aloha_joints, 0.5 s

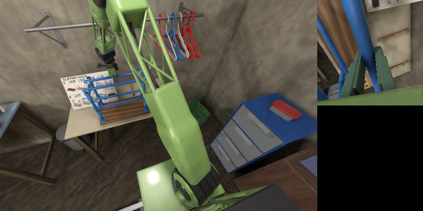R joints -18 36 103 -11 27 -62, 866 236 325, 26 0 -97, 97 -2 26, 18. Torso joints 711. Base. Camera 14 169 890, 62 -22 -75, -33 -95 0
[-0.309, 0.637, 1.800, -0.184, 0.467, -1.088, 0.18, 0.711, 0.000, 0.000, 0.000]

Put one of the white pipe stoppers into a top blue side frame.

[-0.306, 0.636, 1.805, -0.171, 0.456, -1.099, 0.30, 0.711, 0.000, 0.000, 0.000]
